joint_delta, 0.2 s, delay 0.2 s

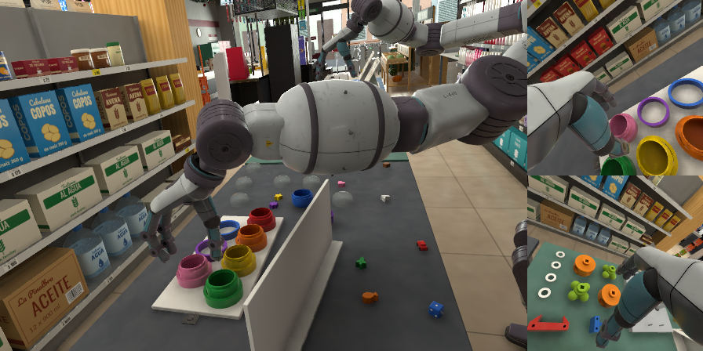R joints 104 22 -67 102 47 -98 67, 763 59 272, 0 0 -100, 100 0 0, 119, tips 21 -14 152, 30 130 154, 6 130 155. L joints 63 64 -2 39 63 -62 -27, 639 985 68, -1 0 -100, -94 -34 1, 77, tips 21 -9 154, 30 -105 155, 6 -107 155. Torso joints 465. Base. Camera 179 1320 402, 58 -73 -35, -80 -58 -12

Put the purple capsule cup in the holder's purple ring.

R499500499499500501500500t500500500 L350526592705489444647506t500504500i500496500m500497500 B500500500
